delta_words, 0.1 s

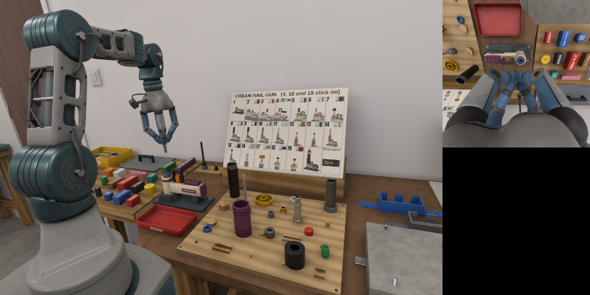R -220 221 826, 1 100 0, -32 1 95, 4, tips 0 -10 158, 11 0 157, 0 12 158, -12 0 158. Base. Camera 446, -3 31 95, 99 11 0

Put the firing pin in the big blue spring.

R left 13 down 15 away 8 tipaway 0 close 4t500508496i488501493m499486493r513501493
